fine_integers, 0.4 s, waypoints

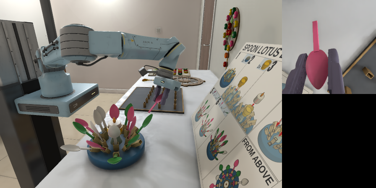R 593 -103 91, -27 -28 -92, -74 68 1, 30. Camera 663 -674 315, -21 92 -33, 98 21 -4
59349,-10304,9070,11150,-25313,2178,3035

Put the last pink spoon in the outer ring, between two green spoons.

57494,-17726,8305,11559,-24601,2647,3008
